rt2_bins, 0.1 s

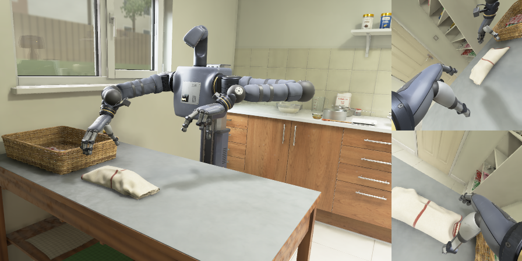R 640 -3 130, -8 17 -98, 99 9 -7, 96, tips 15 -23 117, 21 116 118, 4 117 119, -13 117 116, -29 114 95. L 433 310 222, 32 -12 -94, -88 33 -34, 96, tips 15 12 123, 24 -104 125, 6 -106 125, -10 -40 66, -22 -39 60. Base. Camera 1299 1012 463, -76 -62 -21, -64 77 4

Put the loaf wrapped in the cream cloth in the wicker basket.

0 128 130 128 128 128 129 0 128 128 128 128 128 128 128 128 128 128 128 128 128 128 128 129 126 128 128 128 127 0 128 128 128 128 128 128 128 128 128 128 128 128 128 128 128 128 128 126
